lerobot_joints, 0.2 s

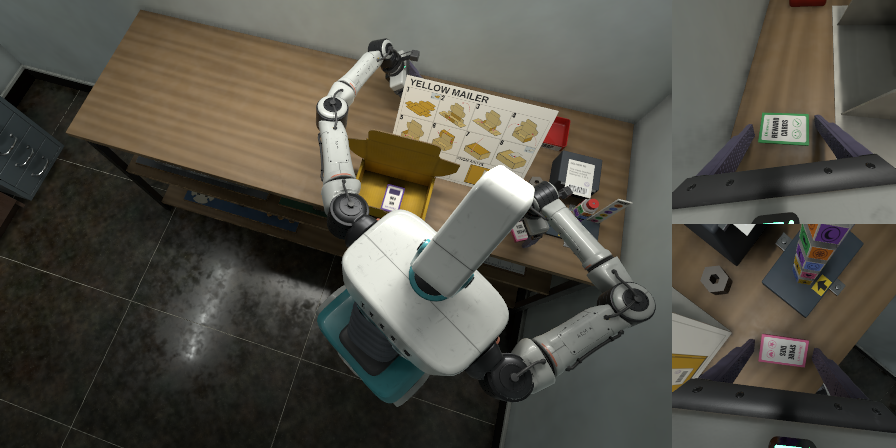R joints 91 18 -98 93 -99 85 -74, 487 -58 819, 15 -9 -98, -50 -86 0, 107. L joints 78 59 -86 44 -56 66 -71, 610 485 818, 41 -42 -81, -72 -70 0, 112. Torso joints 288. Base. Camera -176 -23 2035, 20 27 -94, 74 -67 -4
{"right_j1.pos": 90.7, "right_j2.pos": 17.7, "right_j3.pos": -98.0, "right_j4.pos": 92.7, "right_j5.pos": -99.5, "right_j6.pos": 85.2, "right_j7.pos": -73.8, "right_grip.pos": 84, "left_j1.pos": 77.5, "left_j2.pos": 58.6, "left_j3.pos": -85.9, "left_j4.pos": 43.5, "left_j5.pos": -55.6, "left_j6.pos": 65.9, "left_j7.pos": -71.2, "left_grip.pos": 88, "t1.pos": 288.3, "forward.pos": 0.0, "left.pos": 0.0, "turn_left.pos": 0.0}

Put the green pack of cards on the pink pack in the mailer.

{"right_j1.pos": 90.4, "right_j2.pos": 17.7, "right_j3.pos": -98.2, "right_j4.pos": 92.5, "right_j5.pos": -99.7, "right_j6.pos": 84.8, "right_j7.pos": -74.0, "right_grip.pos": 81, "left_j1.pos": 77.5, "left_j2.pos": 58.7, "left_j3.pos": -85.8, "left_j4.pos": 43.5, "left_j5.pos": -55.6, "left_j6.pos": 65.9, "left_j7.pos": -71.2, "left_grip.pos": 88, "t1.pos": 288.3, "forward.pos": -0.1, "left.pos": 0.0, "turn_left.pos": 0.0}
